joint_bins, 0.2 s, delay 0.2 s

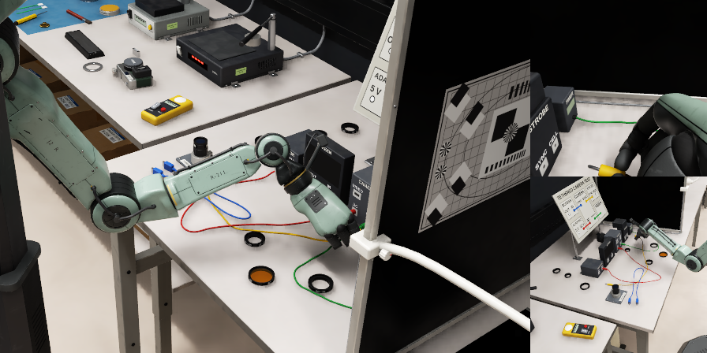R joints 67 24 88 -32 -75 89, 269 -676 67, 31 -46 -83, -83 -56 0, 0, tips 23 43 129, 25 67 131, 8 54 76, -13 51 68. Torso joints 715. Base. Camera -1091 -648 1098, 83 10 -55, 15 -99 5

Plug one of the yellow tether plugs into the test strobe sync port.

129 141 102 128 135 127 0 128 128 128 128 128 128 128 128 128 128 128 128 128 128 128 128
